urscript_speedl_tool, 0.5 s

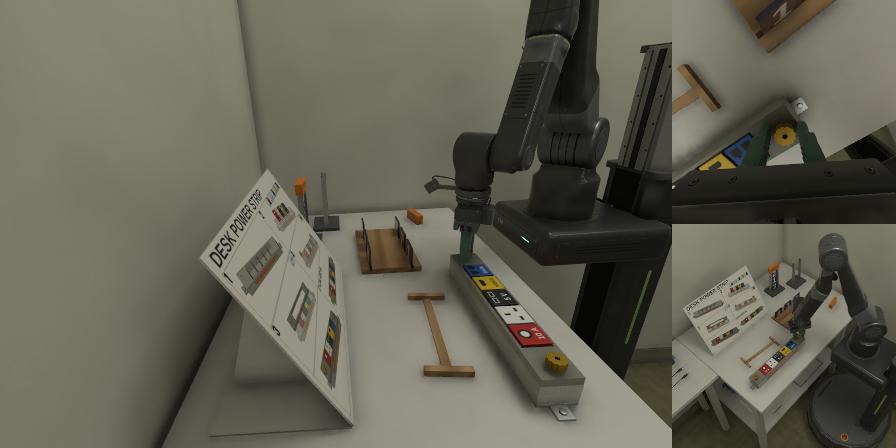R 273 353 671, 0 100 2, 49 -1 87, 34. Base. Camera 418, -2 37 93, 100 6 0

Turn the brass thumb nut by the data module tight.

speedl(in_tool([-0.001, 0.001, -0.001, 0.01, 0.00, -0.13]), a=5)
rq_move(208)
set_base([0.000, 0.000, 0.000])
